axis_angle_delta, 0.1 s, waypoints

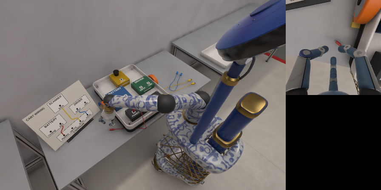R 398 491 874, 15 14 -98, -35 -92 -19, 31, tips 0 -24 147, 20 11 146, -20 12 147. Base. Camera -183 661 1824, 50 -41 -76, -63 -78 1

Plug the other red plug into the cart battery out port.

position: 0.2 0.0 -7.1; rotation: 0.93 -0.18 -0.32 3.3; gripper: 3.1; thumb: 0.0 0.0 0.0; index: 0.0 0.0 0.0; middle: 0.0 0.0 0.0
base: 0.0 0.1 0.0
